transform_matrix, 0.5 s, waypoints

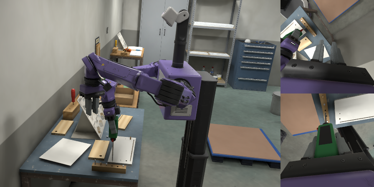R 379 185 252, -24 3 -97, -13 -99 0, 46. L 480 330 406, 0 0 -100, 80 60 0, 22. Base. Camera 398 1413 878, -10 -94 -33, -99 9 7
right matrix: 0.962 -0.128 -0.239 0.379 -0.125 -0.992 0.028 0.185 -0.241 0.003 -0.971 0.252; gripper: 0.046
left matrix: -0.604 0.797 -0.001 0.480 0.797 0.604 -0.003 0.330 -0.002 -0.003 -1.000 0.406; gripper: 0.022
base: 0.000 0.000 0.000

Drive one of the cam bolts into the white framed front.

right matrix: 0.972 0.000 -0.236 0.358 0.000 -1.000 0.001 0.103 -0.236 -0.001 -0.972 0.256; gripper: 0.036
left matrix: -0.611 0.792 0.004 0.480 0.792 0.611 0.000 0.330 -0.002 0.003 -1.000 0.407
base: 0.000 0.000 -0.001
